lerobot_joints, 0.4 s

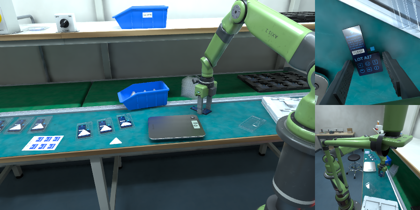R joints 31 65 80 -11 41 -34, 419 -249 4, 0 0 -100, -13 -99 0, 58. Camera 23 581 490, 57 -69 -45, -78 -63 -2
{"j1.pos": 30.8, "j2.pos": 64.9, "j3.pos": 80.1, "j4.pos": -10.5, "j5.pos": 40.8, "j6.pos": -33.6, "grip.pos": 56}

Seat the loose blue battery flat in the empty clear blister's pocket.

{"j1.pos": 30.7, "j2.pos": 64.4, "j3.pos": 80.3, "j4.pos": -10.7, "j5.pos": 41.0, "j6.pos": -33.6, "grip.pos": 43}
